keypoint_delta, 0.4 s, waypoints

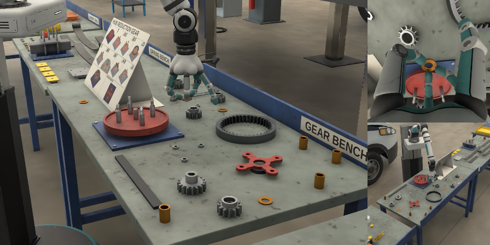R 1 495 1462, 0 100 -1, -58 -1 -81, 28, tips 0 -22 133, 89 -29 145, 13 18 133, -13 18 132, -89 -29 145. Base. Camera 584, -1 37 93, 100 2 0

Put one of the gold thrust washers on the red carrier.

R500500499493500489510501512t500506496i500500500m496495497r505494495l500500500 B485517500
